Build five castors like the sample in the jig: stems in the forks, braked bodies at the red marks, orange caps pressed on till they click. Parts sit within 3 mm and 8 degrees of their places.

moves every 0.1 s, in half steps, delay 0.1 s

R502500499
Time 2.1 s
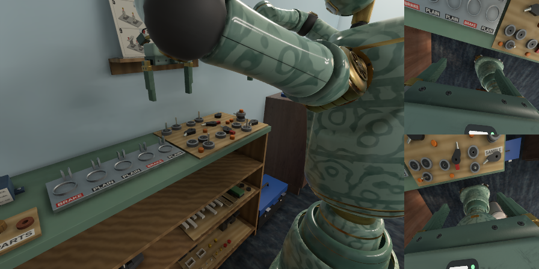C524 R553529447500600500571500571110e612477489 L476528378499600501571500570110e493492309

R514504513500502500500 L510506510500498500500
R536512535500506500500 L526516529500496500500e489504518
R558520557500510500500 L541526548500492500500
R569526569500514500500 L552534562500490500500
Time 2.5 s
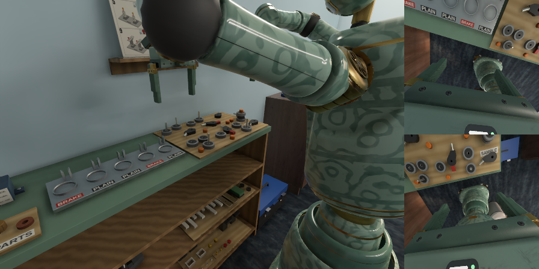C524 R558531452500600500573500569110e616478491 L479531382500600501570500572110e491492311

R575528574500514500500 L557538567500490500500
R575528574500514500500 L557540567500490500500
R577528573502514499500 L557538567500490500500
R578528575502514499500 L558538568502488499500
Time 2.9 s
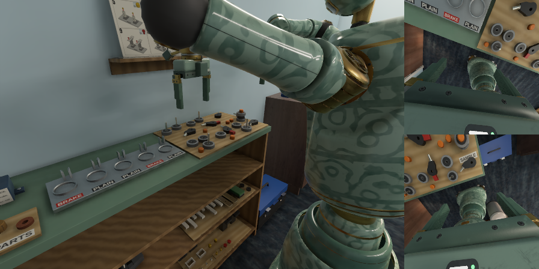C524 R574537468499600499580501560110e637484500 L491540396499600499564501577110e488488322

R578528575499514498500 L558540568502488499500
R578528575499514498500 L557540567502490499500
R576528576502514499500 L550534559502492499500
R578528575502514499500 L540526546502492499500
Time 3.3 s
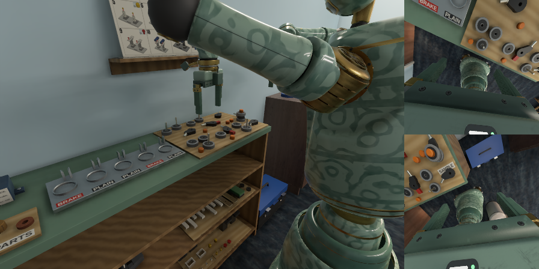C524 R591544484500600499586501551110e659492502 L504549411500600499557501582110e487485339

R577528573502514499500 L525516527
R577528573502514499500 L510506510
R568524567502512499500
R554518554502510499500
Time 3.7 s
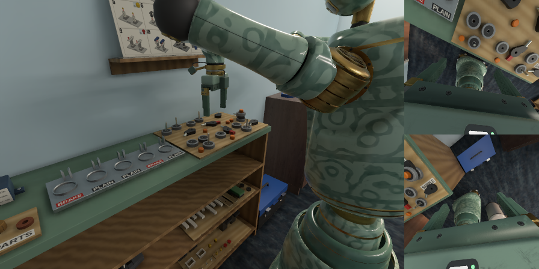C524 R607550500499600499591501542110e678502498 L508552416500600500555500584110e487485348

R534512536501506497500
R515504514
hold
R500498500
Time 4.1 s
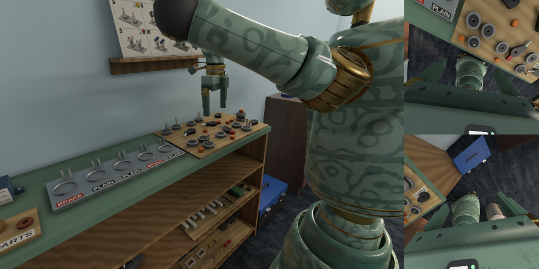C524 R613552507500600499592500539110e684506495 L508552416500600500555500584110e487485348

hold
L500498500
hold
B503501499
B508503497
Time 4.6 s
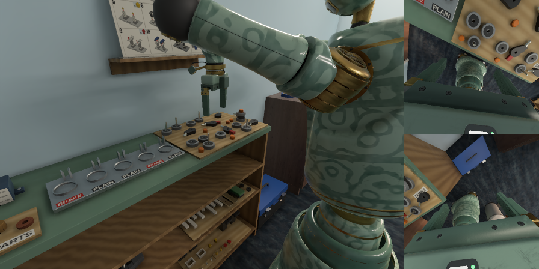C524 R613552507500600500592500539110e684506495 L508551416500600500555500584110e487485348

B514506495
B518507493
B520508492
B521508492
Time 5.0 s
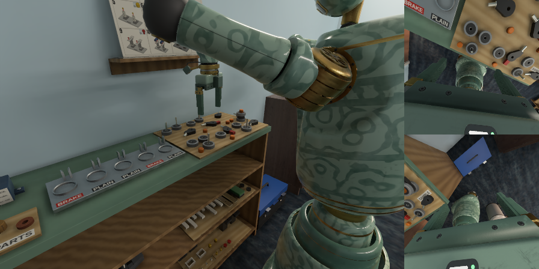C524 R609552510500600500593500538110e681506497 L502552421500600500556500583110e481485352

B521508492
B519508493
B516507494
B511504496
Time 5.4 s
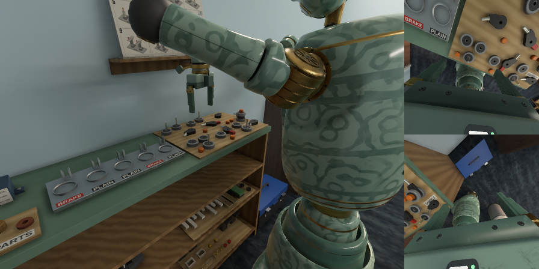C524 R603552514500600500594500535110e675506499 L495552428500600500558500581110e472485359

B505502498
hold
hold
hold
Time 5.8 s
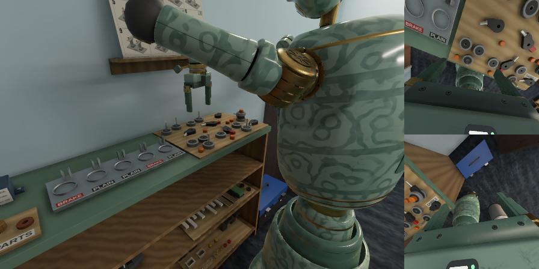C524 R603552515500600500594500535110e673506500 L493551429500600500559500581110e469485361

hold
hold
Le490524499
Le480550498
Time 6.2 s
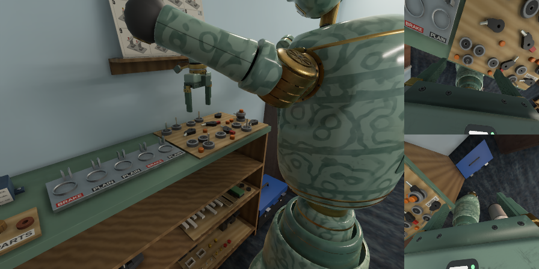C524 R602552515500600500594500535110e673506500 L493551429500600500559500581110e469485361

Le481556503
Le485554502
Le486556504
Le489556509
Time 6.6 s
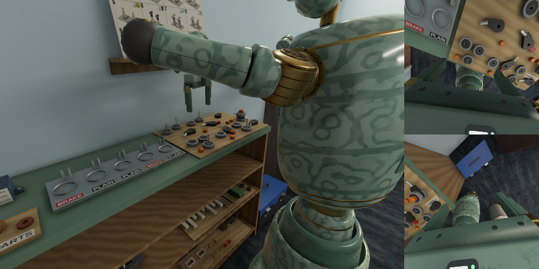C524 R602552515500600500594500535110e673506500 L493551429501600500559499581110e465496362

Le492546505
hold
hold
hold
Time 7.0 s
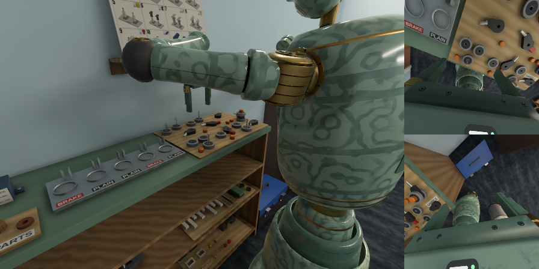C524 R602552515500600500594500535110e673506500 L493551429501600500559499581110e463505363

hold
hold
E499493
E496477
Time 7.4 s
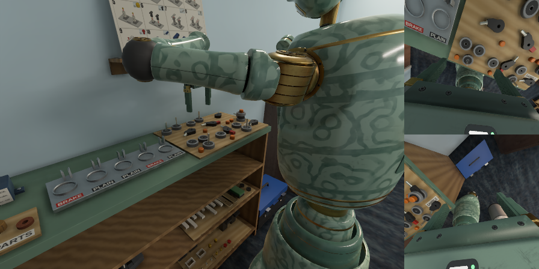C524 R602552515500600500594500535110e673506500 L493551429501600500559499581110e463505363

E493462
E492461
hold
hold
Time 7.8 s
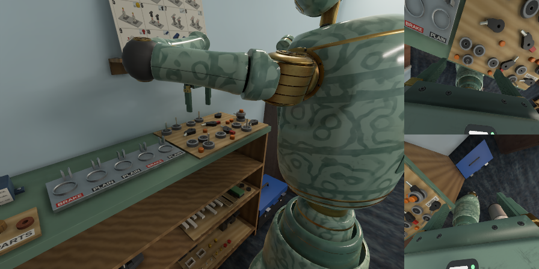C524 R602552515500600500594500535110e673506500 L493551429501600500559499581110e463505363

hold
hold
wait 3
L511524488500514500460
L523550477498530501460
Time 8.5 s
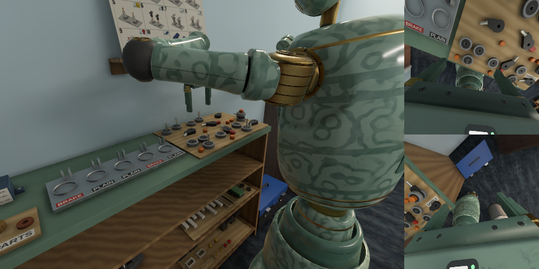C524 R602552515500600500594500535110e673506500 L494551429501600500559499581110e463505363

L532568469498540501460
L535574466500546500460e497564488
L528568474500536500468
L518554483500520500500
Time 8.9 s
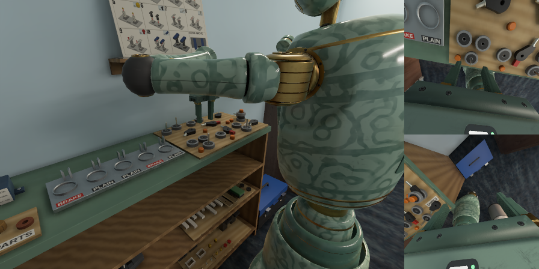C524 R602552515500600500594500535110e673506500 L500565423500600500579500561032e462515361

L509530492
L503508498500502500500
hold
L500498500
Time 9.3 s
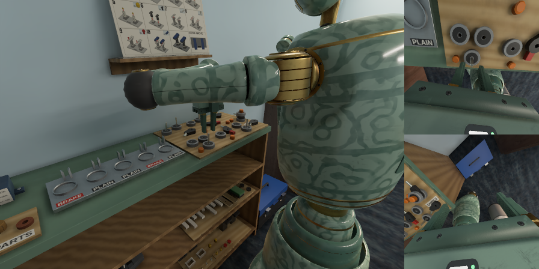C524 R602552515500600500594500535110e673506500 L502573421500600500585500553030e463521360

L500502500
L499516498
L499534498
L497542499
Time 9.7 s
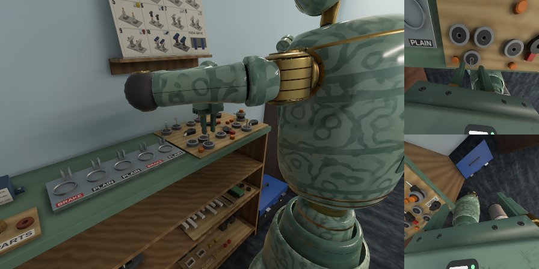C524 R602552515500600500594500535110e673506500 L502575421500600500585500553030e463522360

L498542501
L500532500
L502520499
L502510499
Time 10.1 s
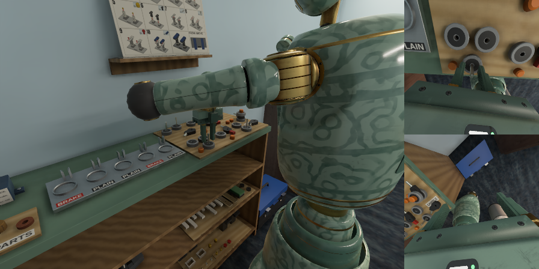C524 R602552515500600500594500535110e673506500 L501584421500600499584500554030e463527359

hold
hold
L500498500500500500470
hold
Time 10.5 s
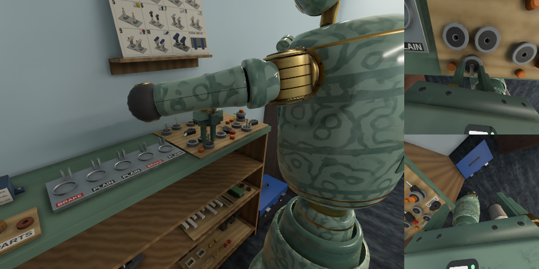C524 R602552515500600500594500535110e673506500 L502584421500600500584500554027e463528359

hold
hold
L499494498
L496472498
L488452493501500502500
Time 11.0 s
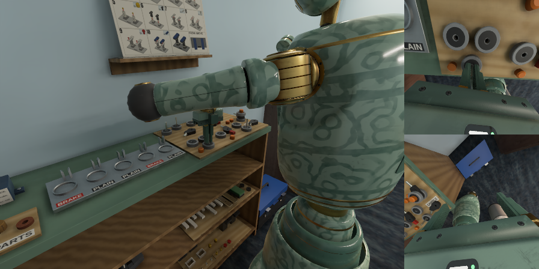C524 R602552515500600500594500535110e673506500 L501584421500600499584500554007e463528359

L456460475
L423478456503500501500
L407488445504500502500
L404492445502500503500
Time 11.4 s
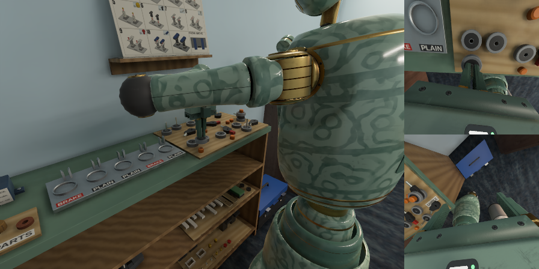C524 R603552515500600500594500535110e673506500 L492576416499600501585500553007e463523349

L404492445502500503500
L404494445502500503500
L404494445503500505500
L404496445
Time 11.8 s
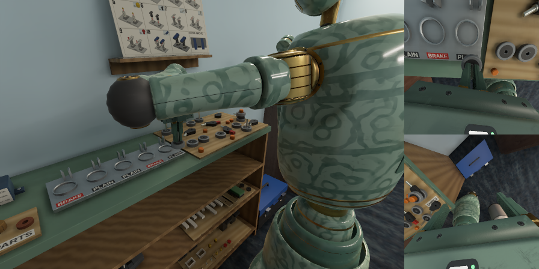C524 R602552515500600500594500535110e673506500 L471575404498600504585500553007e466521330

L404496445504500502500
L404498445504500502500
L404500445503500505500
L405500446503500505500
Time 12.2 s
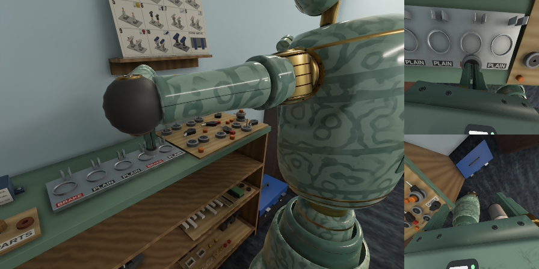C524 R602552515500600500594500535110e673506500 L449574392496600507585499553007e471520318

L404500445502500503500
L402500446504500502500
L403502447505500504500
L410504450
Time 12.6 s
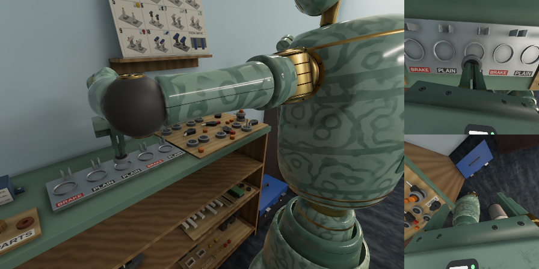C524 R602552515500600500594500535110e673506500 L427574381495599510585499553007e472519316

L435518462
L462530480499500503500
L484522491
L497506499501500502500
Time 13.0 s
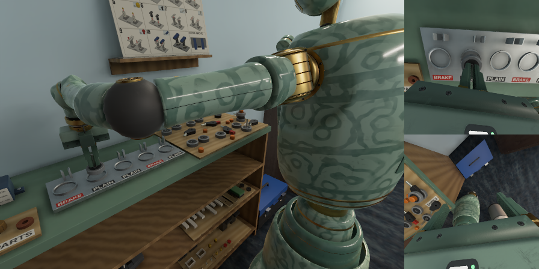C524 R602552514500600500594500535110e673506500 L412578372493599511585500553007e471521318

hold
hold
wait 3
L501498502
hold
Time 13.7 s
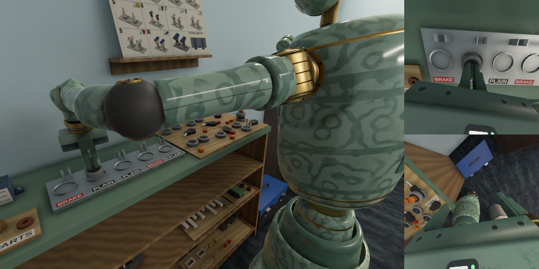C524 R602552514500600500594500535110e673506500 L412579372493599512585500553007e471521318

hold
hold
L503508501503500501500
L504516502
L504514499
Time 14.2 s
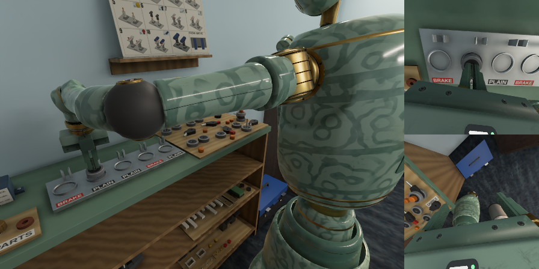C524 R602552515500600500594500535110e673506500 L412580373492599513585500553007e471521318

L503508498499500498500
L501506497488500493500
L500508500478500486523
L499508503482500488500
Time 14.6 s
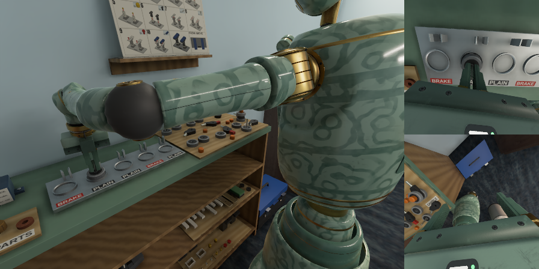C524 R603552514500600500594500535110e673506500 L412582373496600507584499553009e470522320

L499502503492500496500
hold
hold
hold
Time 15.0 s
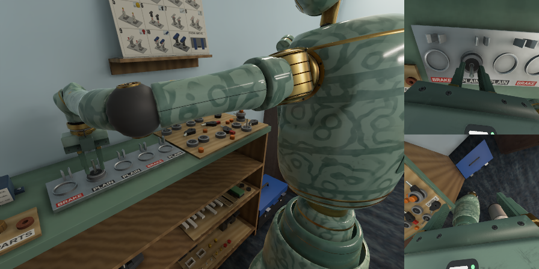C524 R602552514500600500594500535110e673506500 L412583373500600501584499554030e468523325

hold
L500470500
L502442499
L502436499
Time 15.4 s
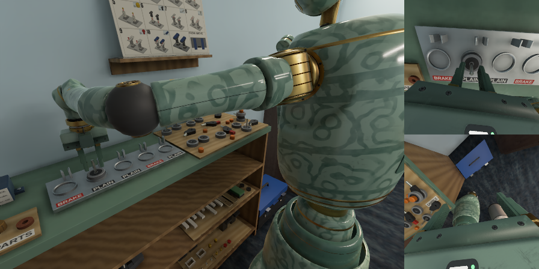C524 R602552514500600500594500535110e673506500 L412579373500600501584499554030e468523325

L505444504
L524466517
L550488534
L571498546
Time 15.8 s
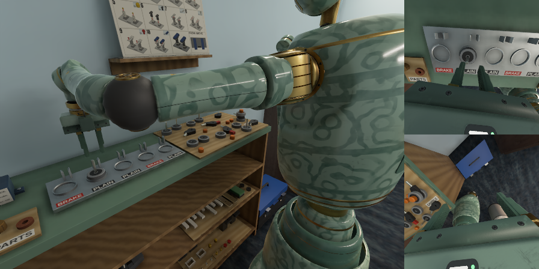C524 R602552515500600500594500535110e673506500 L416569376499600501585500553030e468520324

L583500554
L590500560
L590500560
L590500560
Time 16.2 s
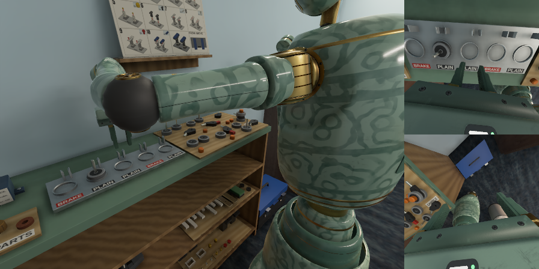C524 R602552515500600500594500535110e673506500 L434569388499600501584500553030e469520322

L591502561e490496524
L591500562
L590498560
L590500560
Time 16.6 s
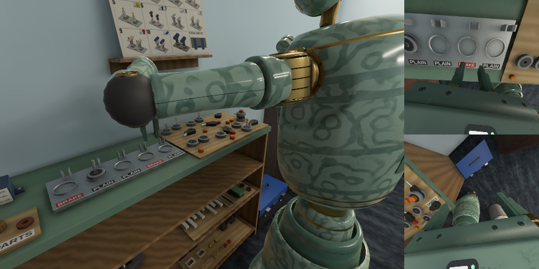C524 R602552515500600500594500535110e673506500 L454569400499600501584500554030e467519327

L591500562
L590500560
L590500560
L590500560
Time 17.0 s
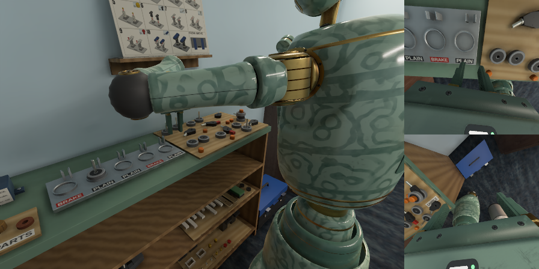C524 R602552515500600500594500535110e673506500 L473569413499600501584500554030e464520339

L590498560
L588498558
L588498558
L588498558
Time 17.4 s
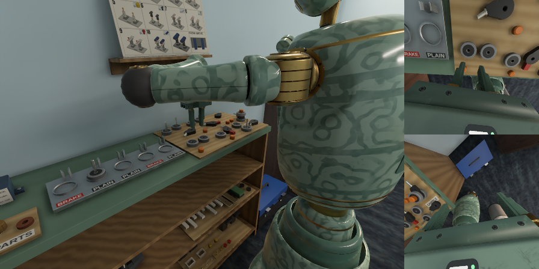C524 R602552515500600500594500535110e673506500 L493569426500600500584500554030e462519358

L588500561
L588500561
L588498558e535496597
L588498558e543498594
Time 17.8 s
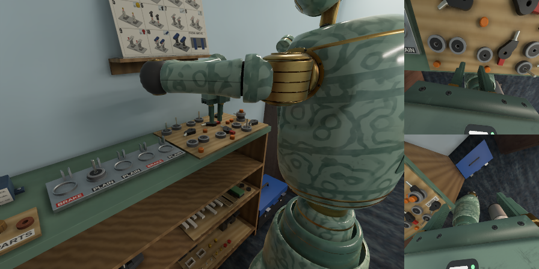C524 R602552515500600500594500535110e673506500 L512569439500600500584500554030e466516380

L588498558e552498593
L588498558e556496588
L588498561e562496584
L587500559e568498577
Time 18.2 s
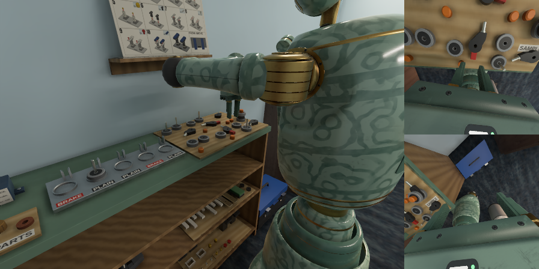C524 R602552515500600500594500535110e673506500 L532569452500600500584500554030e477515400

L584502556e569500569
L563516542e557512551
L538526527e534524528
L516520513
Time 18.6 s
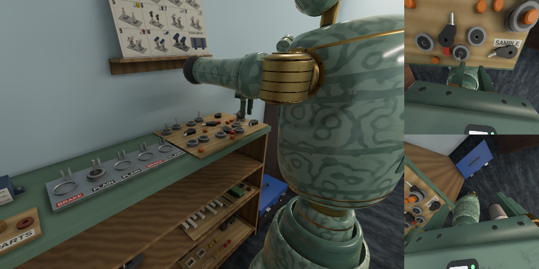C524 R603552515500600500594500535110e673506500 L548572463500600499584501554030e492515415

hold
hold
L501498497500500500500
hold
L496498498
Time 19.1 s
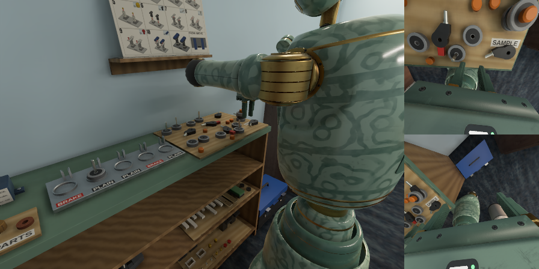C524 R602552515500600500594500535110e673506500 L549573464500600500584500554030e494518417

L479494490
L460490481
L454496476
L458504478
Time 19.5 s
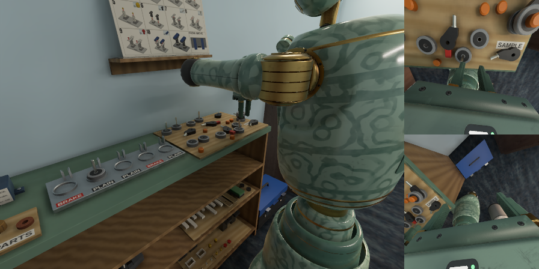C524 R602552515500600500594500535110e673506500 L543572461500600500584500553030e490517414

L475506485
hold
hold
hold
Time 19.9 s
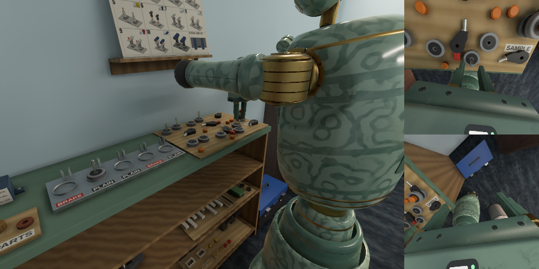C524 R602552515500600500594500535110e673506500 L539573459500600500585500553030e485518409

L500516500
L500534500
L501540497e502538499
L501538497
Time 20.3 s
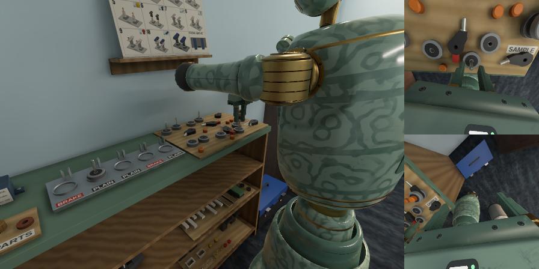C524 R602552515500600500594500535110e673506500 L539578459500600500584500554030e485520409

L501530497
L502520499
L500510500
hold
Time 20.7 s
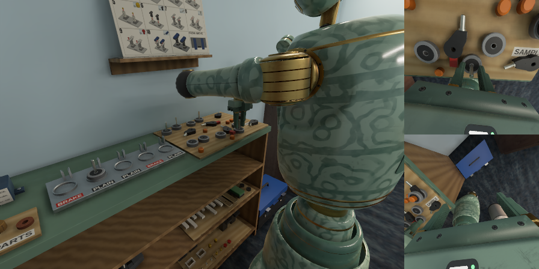C524 R602552515500600500594500535110e673506500 L539584459500600500584500554030e486526409

hold
L502498499500500500470
hold
hold
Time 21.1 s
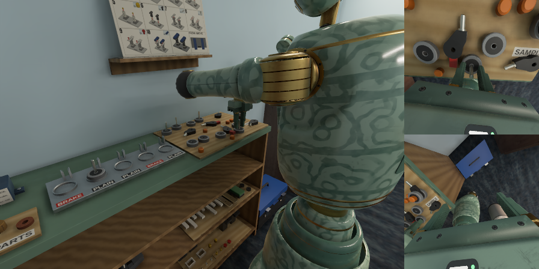C524 R602552515500600500594500535110e673506500 L539584459500600500584500554012e486526409

hold
L499494498
L496474498
L488454493
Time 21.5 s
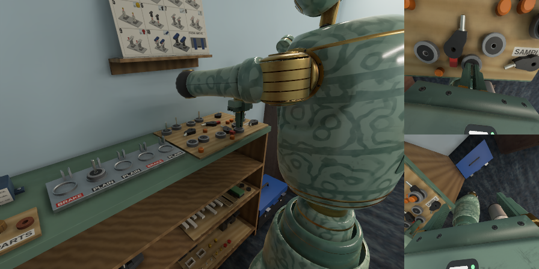C524 R602552515500600500594500535110e673506500 L539583459500600500584500554007e486526409

L460458474501500502500
L428476455
L411488445503500501500e438502416
L406492441504500502500e442508409
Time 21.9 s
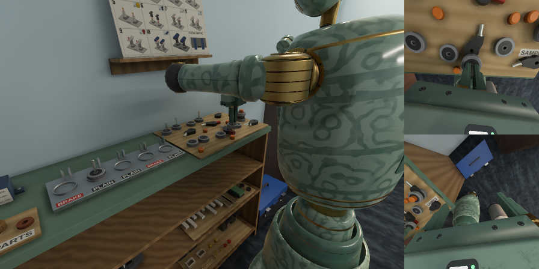C524 R602552515500600500594500535110e673506500 L528576452499600501584500553007e479520402

L406494441502500503500
L407494442
L407494442502500503500
L406496441
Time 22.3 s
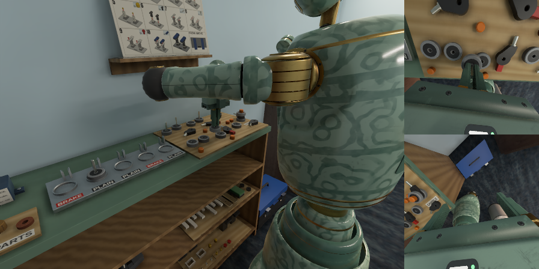C524 R602552515500600500594500535110e673506500 L507574440498600504585499553007e467521381

L406498441502500503500
L407498442502500503500e489510403
L407498442502500503500
L407498442502500503500
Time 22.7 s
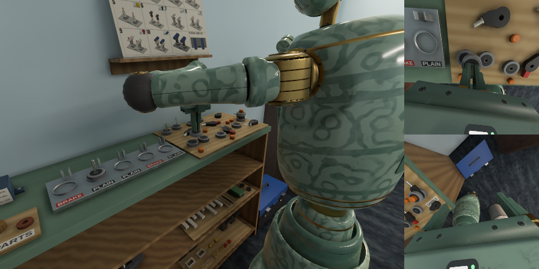C524 R602552515500600500594500535110e673506500 L487574427496600507585500553007e462522358

L407500442502500503500
L409502441502500503500
L408502444
L408502444502498503500
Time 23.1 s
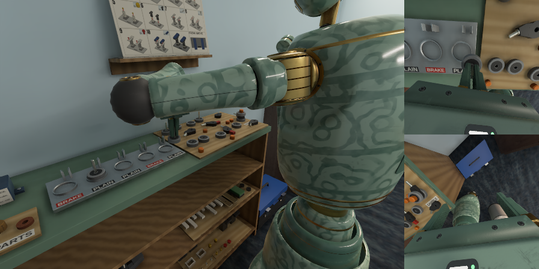C524 R602552515500600500594500535110e673506500 L466574415495599509585500553007e464522339

L407500442
L414502445502500503500
L438518460
L465530478501500502500
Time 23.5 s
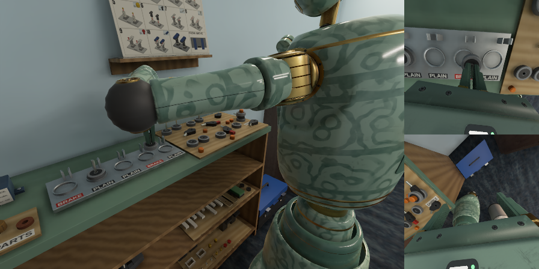C524 R602552514500600500594500535110e673506500 L446575403493599511584500554007e467522327

L486520490501500502500
L498506497
hold
hold
